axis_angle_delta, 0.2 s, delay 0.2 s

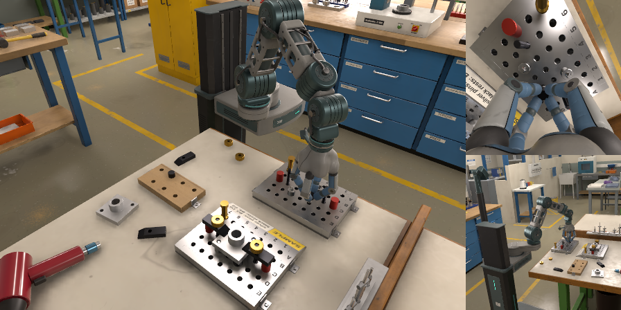R 506 -286 67, 0 0 -100, 97 24 0, 15, tips 0 -17 155, 17 0 155, 0 17 155, -17 0 155. Base. Camera 838 -917 703, -57 56 -60, 70 72 0

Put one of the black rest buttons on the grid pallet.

position: 0.0 -0.1 -0.3; gripper: 0.1; thumb: 0.0 1.9 -1.0; index: -2.8 0.0 -1.8; middle: 0.0 -2.6 -1.7; ring: 2.8 0.0 -1.8
base: 0.0 0.0 0.0
